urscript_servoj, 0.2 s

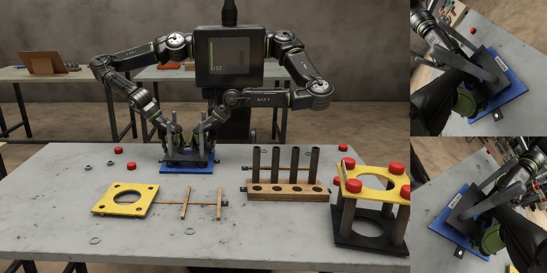R joints 48 74 -73 123 93 -45 -55, 333 -209 850, 13 0 -99, 0 100 0, 31, tips 15 21 124, 22 67 125, 10 67 126, -10 43 56, -22 42 51. L joints 65 20 -92 112 53 -54 4, 333 -90 848, 14 1 -99, -1 100 1, 32, tips 16 -24 124, 23 -70 125, 7 -70 125, -10 -43 55, -22 -42 51. Torso joints 432. Base. Camera 1400 13 1359, -92 -9 -39, -8 100 -3
servoj([0.8309, 1.2838, -1.2697, 2.1426, 1.6145, -0.7923, -0.9667]) # right
rq_move(172) # right
set_thumb([0.015, 0.021, 0.124]) # right
set_index([0.022, 0.067, 0.125]) # right
set_middle([0.010, 0.067, 0.126]) # right
set_ring([-0.010, 0.043, 0.056]) # right
set_little([-0.022, 0.042, 0.051]) # right
servoj([1.1259, 0.3409, -1.6061, 1.9545, 0.9304, -0.9351, 0.0733]) # left
rq_move(171) # left
set_thumb([0.016, -0.024, 0.124]) # left
set_index([0.023, -0.070, 0.125]) # left
set_middle([0.007, -0.070, 0.125]) # left
set_ring([-0.010, -0.043, 0.055]) # left
set_little([-0.022, -0.042, 0.051]) # left
set_torso([0.432])
set_base([0.000, 0.000, 0.0000])

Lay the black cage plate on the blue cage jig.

servoj([0.7969, 1.2657, -1.2861, 2.1118, 1.5940, -0.7629, -0.9987]) # right
rq_move(210) # right
set_thumb([0.019, 0.067, 0.103]) # right
set_index([0.020, 0.044, 0.116]) # right
set_middle([0.005, 0.043, 0.114]) # right
set_little([-0.021, 0.042, 0.051]) # right
servoj([1.0938, 0.3388, -1.6237, 1.9267, 0.8981, -0.9092, 0.0590]) # left
rq_move(211) # left
set_thumb([0.020, -0.068, 0.103]) # left
set_index([0.021, -0.046, 0.117]) # left
set_middle([0.005, -0.047, 0.115]) # left
set_little([-0.021, -0.041, 0.052]) # left
